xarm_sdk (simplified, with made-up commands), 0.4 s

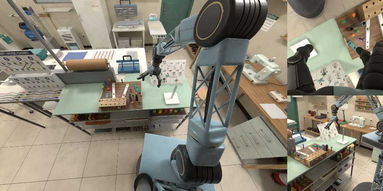R 642 252 1195, -14 13 -98, 27 96 9, 133, tips 0 -80 176, 30 119 162, 0 76 179, -30 119 162. Base. Camera 13 216 1847, 58 10 -81, 16 -99 0
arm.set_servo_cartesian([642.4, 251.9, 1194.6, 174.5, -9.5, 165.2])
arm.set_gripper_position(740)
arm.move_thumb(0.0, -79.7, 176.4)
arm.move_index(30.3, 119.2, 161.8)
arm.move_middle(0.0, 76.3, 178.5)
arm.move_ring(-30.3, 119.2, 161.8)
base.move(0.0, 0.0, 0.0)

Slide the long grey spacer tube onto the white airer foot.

arm.set_servo_cartesian([624.3, 339.9, 1127.9, 169.6, -27.5, 141.6])
arm.set_gripper_position(593)
arm.move_thumb(0.0, -68.4, 176.0)
arm.move_index(30.3, 124.4, 156.6)
arm.move_middle(0.0, 58.8, 177.9)
arm.move_ring(-30.3, 124.4, 156.6)
